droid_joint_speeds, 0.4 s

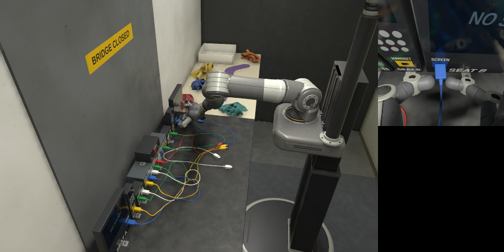R joints -24 75 -53 114 130 70 -51, 697 -181 48, 75 -4 -66, -1 -100 4, 17, tips 0 -23 158, 30 126 155, 0 18 159, -30 127 155. Torso joints 869. Camera 225 1206 1047, 24 -78 -58, -96 -27 -3

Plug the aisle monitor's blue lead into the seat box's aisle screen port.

[-0.02, -0.09, -0.04, 0.10, -0.08, 0.04, -0.02, 0.80, 0.000, -0.009, 0.000, 0.000, 0.000, 0.000, 0.000, 0.016, 0.003, 0.000, -0.004, 0.002, 0.000]
